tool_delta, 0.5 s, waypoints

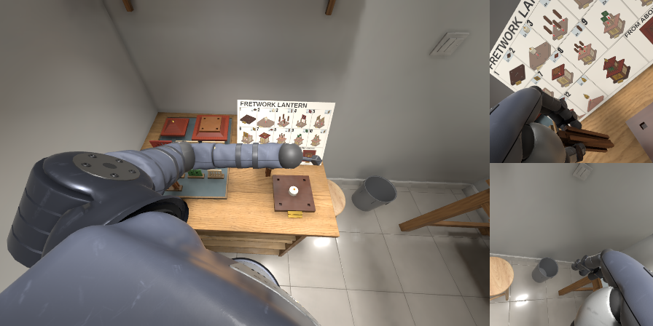R 513 236 154, 0 100 0, 58 0 82, 96, tips 15 -12 123, 21 106 124, 4 106 125, -13 107 122, -28 104 102. L 100 601 402, -20 98 0, -2 0 -100, 14, tips 15 -32 124, 23 -62 125, 7 -61 125, -10 -43 56, -22 -41 51. Base. Head 35 56. Camera 767, 0 83 56, 100 0 0

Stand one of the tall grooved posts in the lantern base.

R501500499500500500500 L562496524500500500486t501488496i500507498m500506498r500500500l501500500 B500500500 E499500
